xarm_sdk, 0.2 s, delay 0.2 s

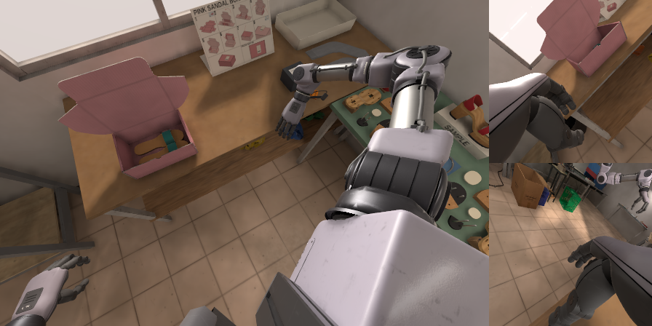R 259 -533 890, -3 4 -100, -7 100 4, 88, tips 15 -5 124, 25 98 126, 5 98 126, -15 99 122, -38 94 107. L 509 297 1015, 14 -4 -99, -75 65 -14, 36, tips 15 -21 124, 23 -73 125, 5 -73 125, -13 -73 122, -34 -73 110. Base. Camera 191 -47 1591, 20 -30 -93, -83 -56 0
right.set_servo_cartesian([259.0, -533.5, 889.8, 177.6, -1.4, -175.9])
right.set_gripper_position(781)
right.move_thumb(15.4, -5.3, 124.3)
right.move_index(25.2, 98.0, 125.8)
right.move_middle(5.0, 98.0, 125.6)
right.move_ring(-15.4, 99.0, 122.0)
right.move_little(-38.0, 94.3, 107.0)
left.set_servo_cartesian([509.4, 296.8, 1014.9, -172.1, 3.5, -130.2])
left.set_gripper_position(322)
left.move_thumb(15.4, -21.3, 124.1)
left.move_index(22.8, -72.7, 125.0)
left.move_middle(5.0, -72.5, 125.0)
left.move_ring(-13.1, -72.9, 121.7)
left.move_little(-33.6, -73.4, 109.6)
base.move(0.0, 0.0, 0.0)

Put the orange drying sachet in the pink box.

right.set_servo_cartesian([174.8, -612.8, 836.9, 177.2, -0.2, -166.7])
right.set_gripper_position(784)
right.move_thumb(15.3, -6.0, 124.7)
right.move_index(25.2, 97.5, 125.8)
right.move_middle(5.0, 98.2, 125.6)
right.move_ring(-15.6, 98.9, 122.1)
right.move_little(-38.0, 96.8, 105.8)
left.set_servo_cartesian([509.4, 296.8, 1015.0, -172.1, 3.6, -130.2])
left.set_gripper_position(319)
left.move_thumb(15.0, -22.2, 124.4)
left.move_index(23.1, -72.0, 125.0)
left.move_middle(5.0, -72.2, 125.3)
left.move_ring(-13.4, -72.4, 121.8)
left.move_little(-33.2, -73.3, 109.6)
